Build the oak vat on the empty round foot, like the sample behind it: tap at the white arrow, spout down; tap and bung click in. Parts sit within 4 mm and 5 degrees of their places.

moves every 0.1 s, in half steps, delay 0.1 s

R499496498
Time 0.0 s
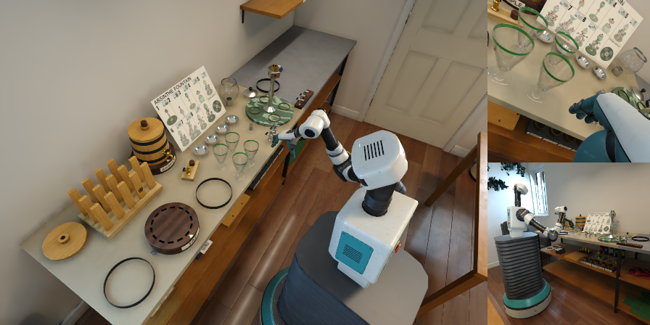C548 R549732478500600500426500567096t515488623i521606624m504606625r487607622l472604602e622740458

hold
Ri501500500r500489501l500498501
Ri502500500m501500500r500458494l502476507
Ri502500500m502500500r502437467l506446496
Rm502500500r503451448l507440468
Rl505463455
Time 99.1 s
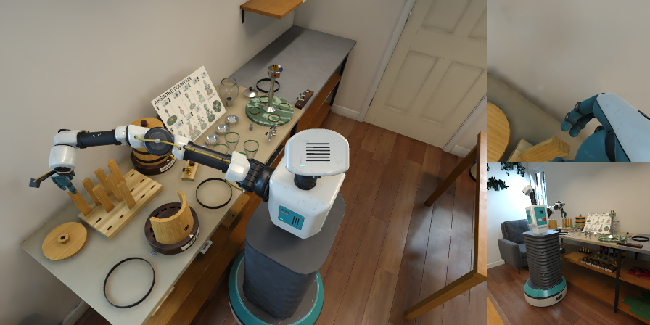C548 R335719408506600497415507552034t515522625i523571625m506572625r490540566l478539560e432665419

R507532502
R507534502
R506522500
R506508500
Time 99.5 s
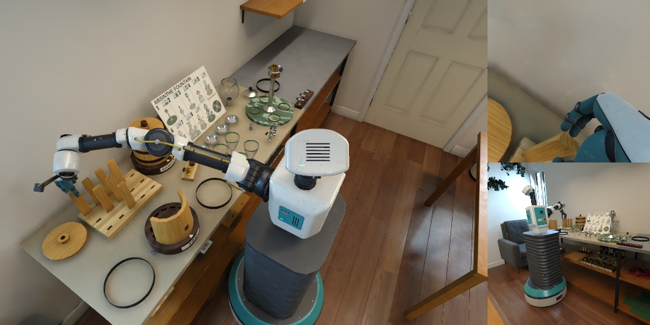C548 R336725408506600497415507552034t515522625i523571625m506572625r490540566l478539560e431667420

hold
hold
Rt501509500i498493500m498493500
Rt501513500i498489500m498487500
Ri498489500
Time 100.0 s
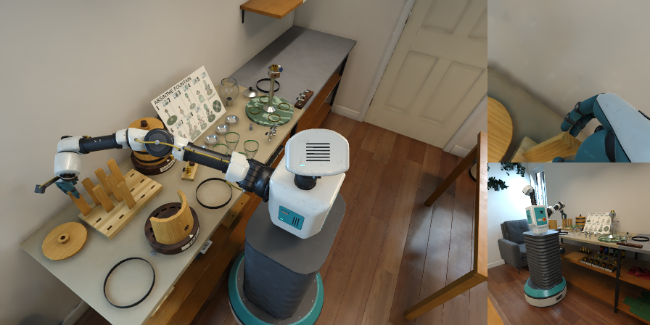C548 R336726408506600497415507552026t516526625i522567626m505568625r490540566l478539560e431667420

hold
hold
Rt500504499i500496499m500497500
Rt500506498i500495499m500496500
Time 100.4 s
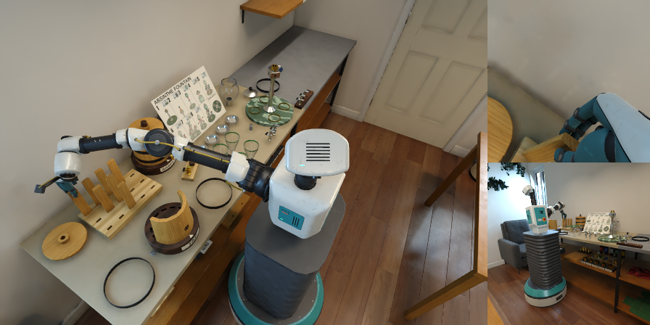C548 R336726408506600497415507552011t516533625i521559626m504559626r490540566l478539560e431667420

Rt500508497i500494498m500495499
Rt500510497i500494498
Rt500512497m500496498
Rt500513496m500497497
hold
R506492500
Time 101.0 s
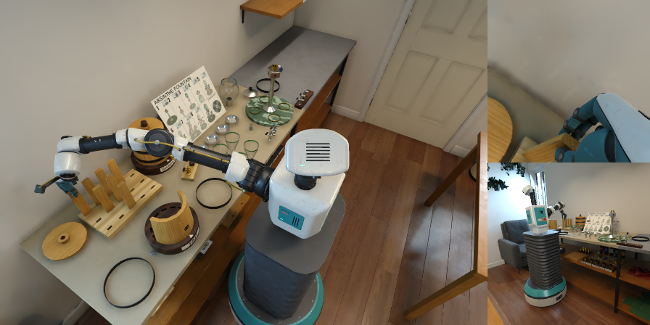C548 R336726408506600497415507552009t516534624i522559626m504559625r490540566l478539560e431667420

R507476502
R507456502
R510436499498506501500
R521430494500514500500
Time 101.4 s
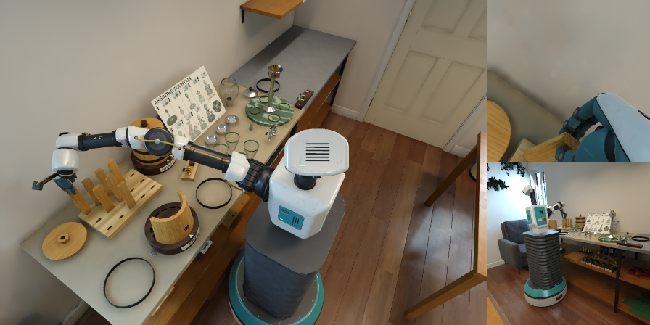C548 R335721409506600496415507552009t516535624i522559626m504559625r490540566l478539560e432666420

R544436480500532500500
R570452470500550500500
R588470461500560500500
R596486458502564499500
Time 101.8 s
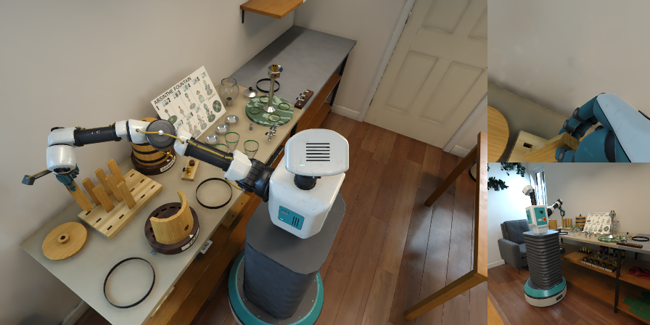C548 R345710404504600494431507572009t516535624i522559626m504559625r490540566l478539560e434658420

R596496458501562498500
R596498457501562498500
R596498457499562498500
R597498456499564498500
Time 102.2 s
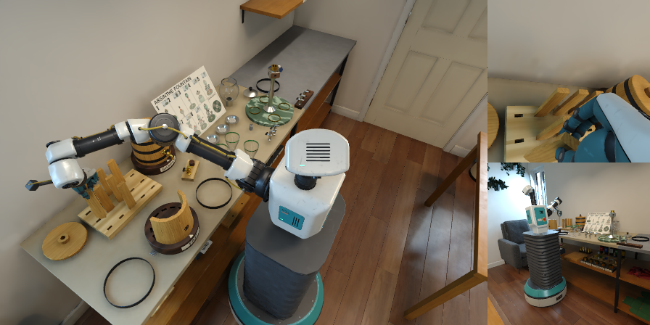C548 R365709394501600494474506596009t516535624i522559626m504559625r490540566l478539560e438650418

R597498456499562498500
R599498453499564498500
R599498453499564498500
R595498455499562498500
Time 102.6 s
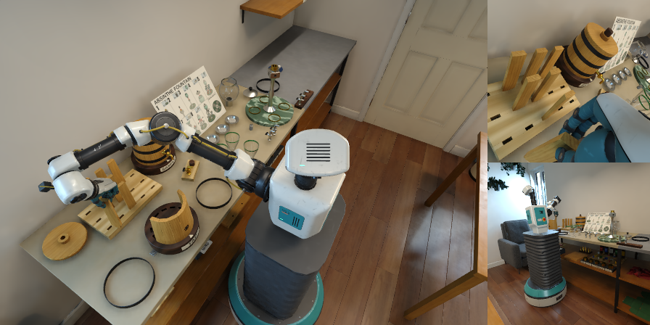C548 R384709385498600494518507598009t516535624i522559626m504559625r490540566l478539560e439647415

R595500455499562498500
R595498455499562498500
R592498460499560496500
R584498468497552497500
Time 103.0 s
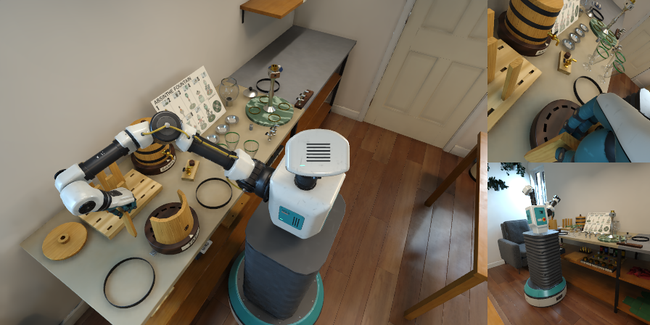C548 R400709377495600495552507585009t516535624i522559626m504559625r490540566l478539560e440646414

R568498490498534499500
R550498508498516499500
R531498512
R514498504499502498500
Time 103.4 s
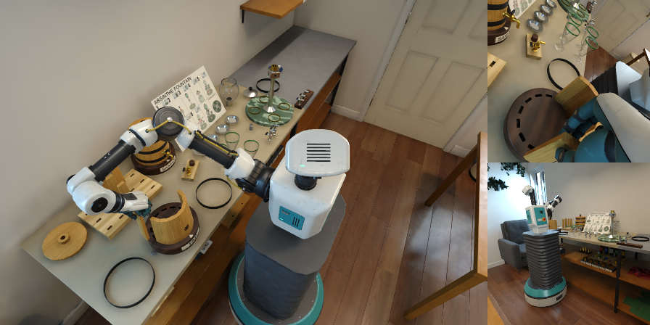C548 R412709375495600495569507572009t516535624i522559626m504559625r490540566l478539560e440646420

R504498499
hold
hold
hold
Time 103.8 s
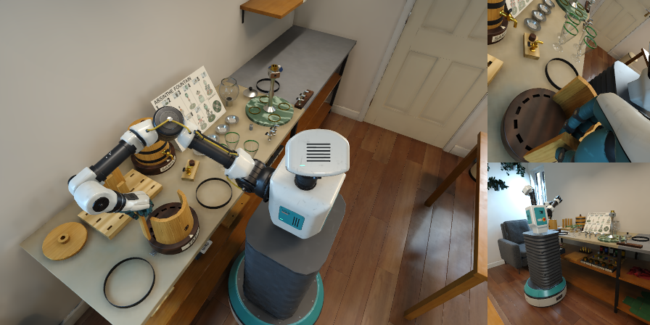C548 R413709375495600495569507572009t516535624i522559626m504559625r490540566l478539560e440647421

R501496504
hold
R501498502
hold
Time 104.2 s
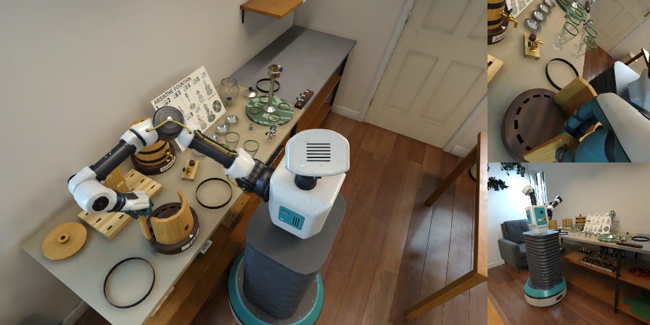C548 R412709376495600495569507572009t516535624i522559626m504559625r490540566l478539560e440647421

hold
hold
R505502503504498499500
R506508507510496497500
R511512509510496497500
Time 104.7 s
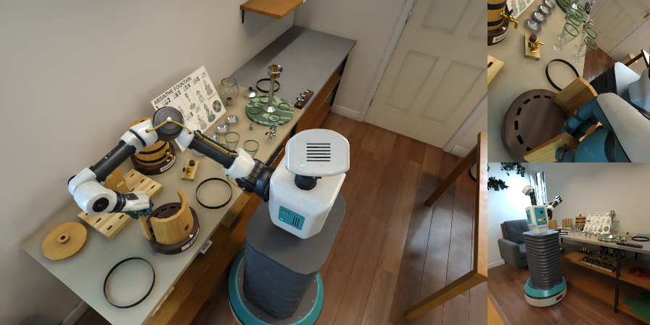C548 R413710376497600498568504573009t516535624i522559626m504559625r490540566l478539560e440647420

R516512510506498498500
R517512509
R512510507
R507508504
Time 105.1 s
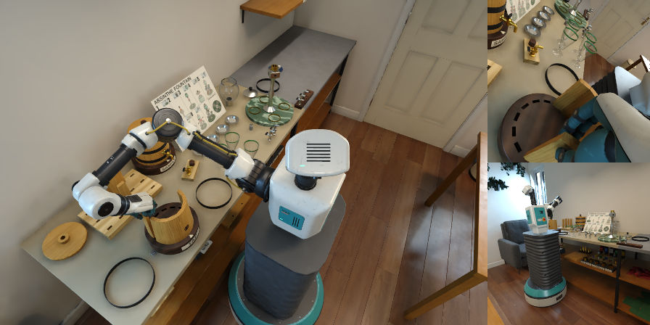C548 R415713378497600500568501574009t516535624i522559626m504559625r490540566l478539560e439649421

R504508501
R504510501
R502510501
hold
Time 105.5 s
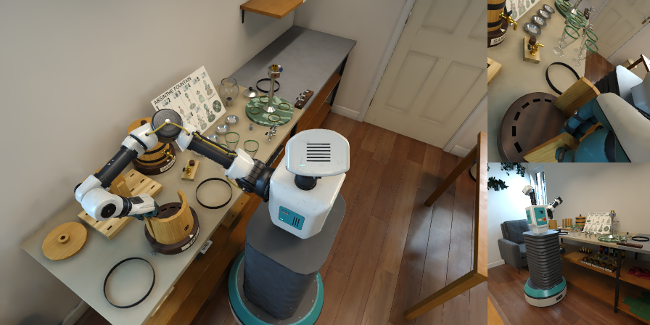C548 R415716378497600500568501574009t516535624i522559626m504559625r490540566l478539560e439650422

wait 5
R504496499
hold
hold
hold
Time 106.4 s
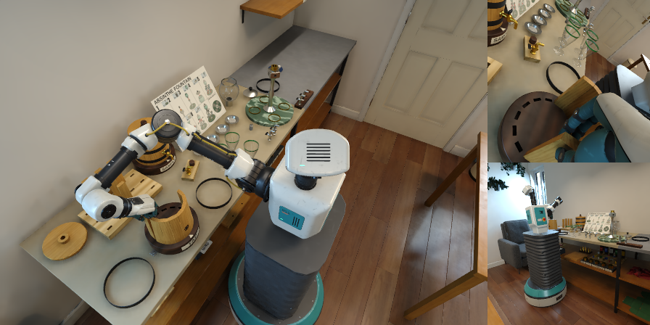C548 R415717378497600500568501574009t516535624i522559626m504559625r490540566l478539560e438650422

R505502503499500502500
R507508502497500505500
R510512505497500505500
R508510506497502505500
R506506505497500503500
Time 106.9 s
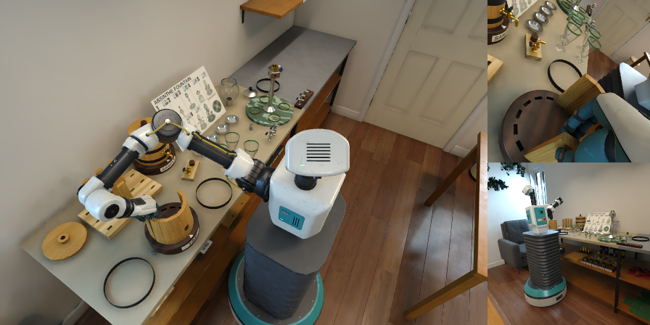C548 R416719379495600499568504574009t516535624i522559626m504559625r490540566l478539560e438653425

hold
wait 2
Rt499500500i500499500m500499500
R504494501t499500500i500499500m500499500
R502476501500502500500t500498500i500502500m500502500
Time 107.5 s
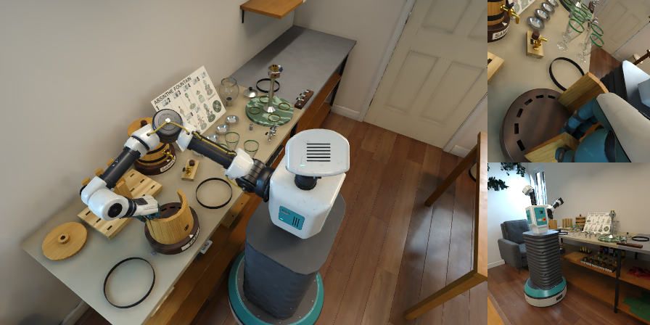C548 R416720379494600498568506574011t515533625i522559626m504559625r490540566l478539560e438653425

R498458501498504499500t500497500i500504500m500504500
R482450495493518496500t500490500i500511500m500511500
R466456491487532491500t500490500i501511500m501511500
R451474490482544489500i501507500m502507500
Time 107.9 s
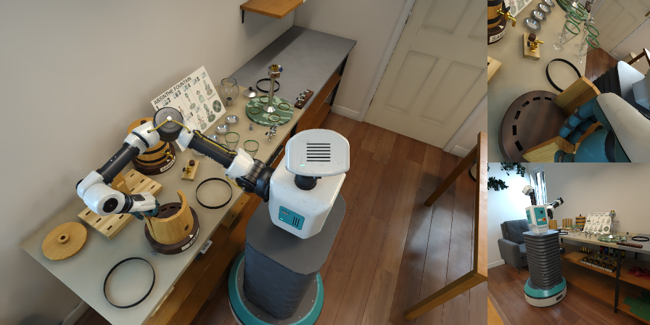C548 R415713379495600496571506570020t515529625i522564626m504564625r490540566l478539560e439652426

R444494488477550486500i501502499
R442514488477552486500
R447524489478548488500i501500500m501500500
R460528491483538491500
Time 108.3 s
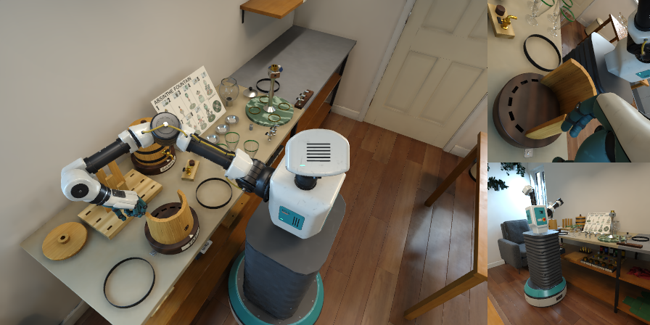C548 R402713375502598480593506537034t515522625i523571625m506571625r490540566l478539560e435658423

R473524494488528495500
R487514498493516498500
hold
hold
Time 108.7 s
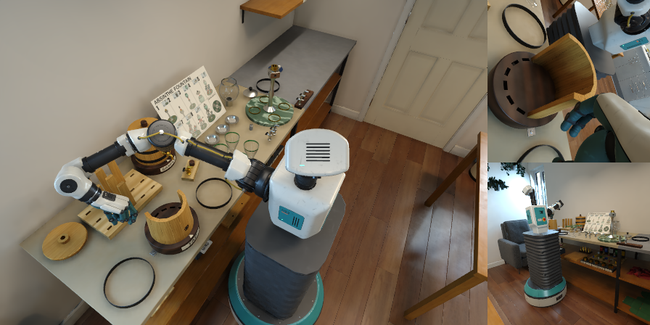C548 R396717374502596473598504520034t515522625i524571626m506571625r490540566l478539560e434662423

hold
hold
hold
hold
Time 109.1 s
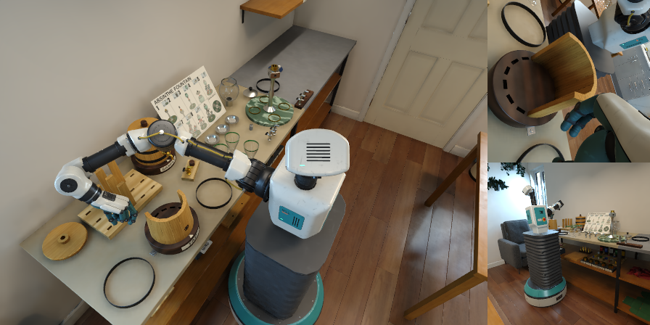C548 R396717373502596472598504520034t515522625i524571626m506571625r490540566l478539560e434662423

R504492501
R504478501e501484498
R505460503e503464497
R505444503e505448494
R507440502e504446493
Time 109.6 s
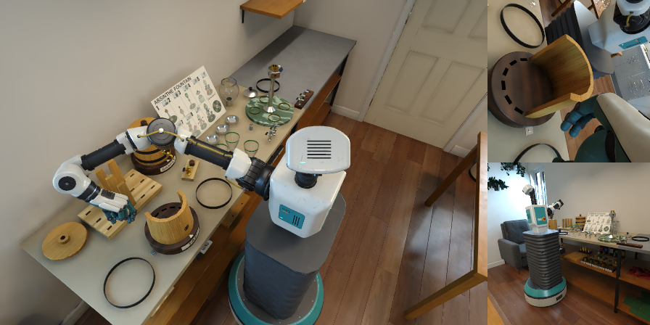C548 R396713373501596472598504520034t515522625i524571626m506571625r490540566l478539560e434659423

R504448501e502452491
R502456499e502456491
R502462499e500458494
R504462499e500458494
